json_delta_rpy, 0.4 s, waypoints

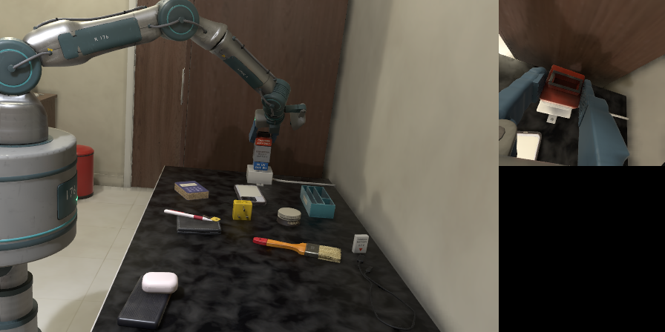R 711 453 980, 9 72 -69, 99 -1 12, 57. Base. Camera 510 -1117 1309, 8 96 -27, 99 -6 10

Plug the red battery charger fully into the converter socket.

{"arm": {"position": {"x": -1.1, "y": 1.5, "z": -10.4}, "rotation": {"roll": -0.1, "pitch": -0.3, "yaw": -0.2}, "grip": 0.52}, "base": {"forward": -0.1, "left": -0.1, "turn_left": 0.0}}
